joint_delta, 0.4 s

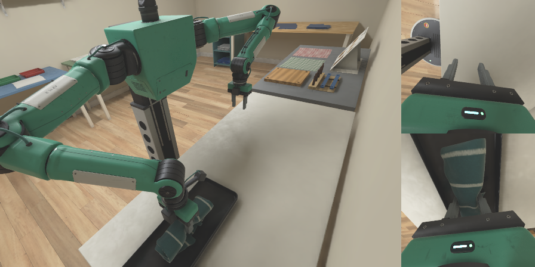R joints 75 70 -97 106 -101 71 -52, 513 -422 54, 1 0 -100, 100 -1 1, 43. L joints 98 52 -124 140 72 -68 0, 353 212 104, 0 -1 -100, 100 2 0, 50. Torso joints 717. Base. Camera 785 -597 618, -53 60 -60, 79 61 -10

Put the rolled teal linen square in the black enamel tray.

R469497490496477465508527 B500500500
